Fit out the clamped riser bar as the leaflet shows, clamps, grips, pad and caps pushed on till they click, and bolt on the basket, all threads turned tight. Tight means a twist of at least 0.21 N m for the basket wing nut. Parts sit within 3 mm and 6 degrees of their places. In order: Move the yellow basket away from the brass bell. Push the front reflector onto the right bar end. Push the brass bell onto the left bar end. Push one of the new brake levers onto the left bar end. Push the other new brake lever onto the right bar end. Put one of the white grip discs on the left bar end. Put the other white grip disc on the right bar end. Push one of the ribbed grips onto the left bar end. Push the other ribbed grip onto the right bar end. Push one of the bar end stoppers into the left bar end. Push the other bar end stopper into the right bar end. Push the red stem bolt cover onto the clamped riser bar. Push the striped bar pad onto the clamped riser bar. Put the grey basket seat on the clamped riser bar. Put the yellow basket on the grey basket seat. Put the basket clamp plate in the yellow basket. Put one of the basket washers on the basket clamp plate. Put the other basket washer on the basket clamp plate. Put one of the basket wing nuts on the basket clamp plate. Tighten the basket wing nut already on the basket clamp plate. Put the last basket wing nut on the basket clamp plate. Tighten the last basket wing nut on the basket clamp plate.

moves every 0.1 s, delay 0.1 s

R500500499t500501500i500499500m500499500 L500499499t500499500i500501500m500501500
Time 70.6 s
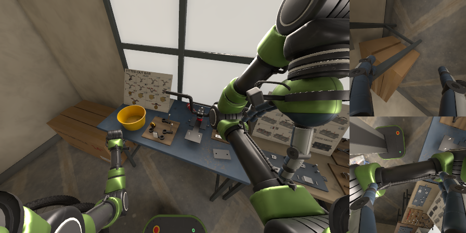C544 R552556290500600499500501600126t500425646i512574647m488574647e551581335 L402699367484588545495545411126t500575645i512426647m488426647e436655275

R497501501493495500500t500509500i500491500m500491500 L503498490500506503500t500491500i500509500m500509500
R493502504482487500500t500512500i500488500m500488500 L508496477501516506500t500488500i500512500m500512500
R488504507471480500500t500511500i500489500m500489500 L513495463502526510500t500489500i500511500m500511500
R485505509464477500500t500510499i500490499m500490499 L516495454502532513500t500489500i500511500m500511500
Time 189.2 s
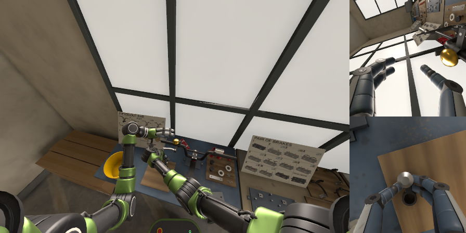C544 R482724347525595483456496410011t500486645i512514646m488514646e518643282 L497640358600502497500593537053t500536645i512466647m488465647e444656274

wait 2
Rt500507498i500494498m500494498
Rt500502499i500498499m500498499
Rt500499500i500501500m500501500
Rt500498500i500502500m500502500
Rt500497500i500503500m500503500
Rt500496500i500504500m500505500
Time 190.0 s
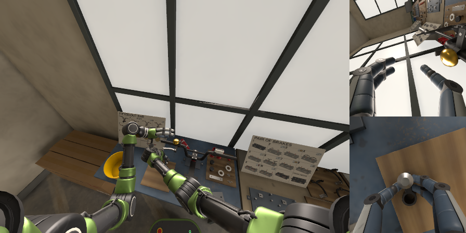C544 R482724347524595483454496411014t500484645i512515646m488515646e517643282 L497640358600502497500593537053t500536645i512466647m488465647e445656274

Rt500492500i500508500m500510501
Rm500511501
Rm500511501
Rm500508501
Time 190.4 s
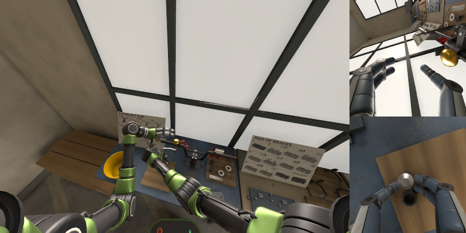C544 R482724347524595483454496411027t500477645i512521646m488521646e517643282 L496640358600502497500593537053t500536645i512466647m488465647e444656274

Rm500506501
hold
hold
R502499498503500505500m500502501
R503498498507500511500
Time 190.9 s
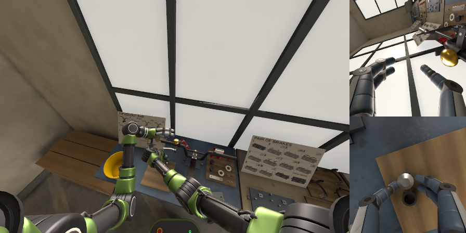C544 R482724347524595483454495411033t500475645i512523646m488527646e517643282 L496640358600502497500593537053t500536645i512466647m488465647e444656274

R505497497510499516500m500501501
R506496496511499518500m500500501
R506496496512499519500m500497500
R506497497512499519500m500496499
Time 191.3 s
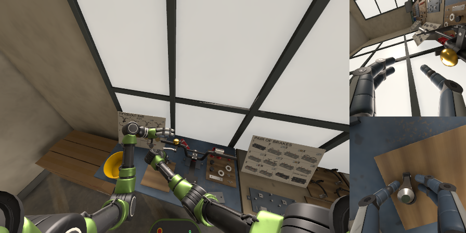C544 R482724346512599490455497411034t500475645i512523646m488529647e526650274 L497640358600502497500593537053t500536645i512466647m488465647e445656274

R506499497512499519500m500496499
R505500497511499519500
R505501497511499518500
R504502497510499517500
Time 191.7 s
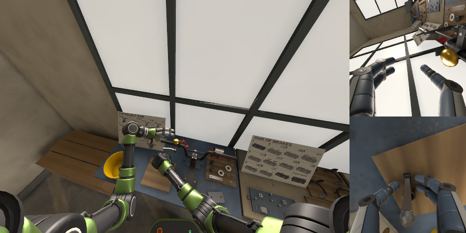C544 R483723346492600502456499410032t500475645i512523646m488525647e536656264 L496640358600502497500593537053t500536645i512466647m488465647e444656274

R503502497
R502501498504500507500
hold
hold
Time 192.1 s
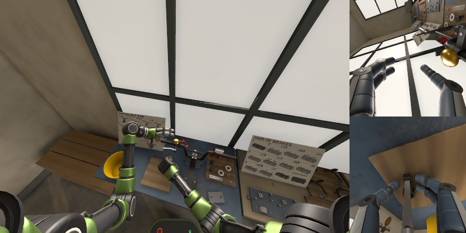C544 R483724346478597511457500410032t500475645i512523646m488524647e543659258 L496640359600502497500593537053t500536645i512466647m488465647e444656274

Ri500501501
hold
Rt500504500i500497501m500496500
Ri500496500m500495500
Rt500504500i500495500m500495500
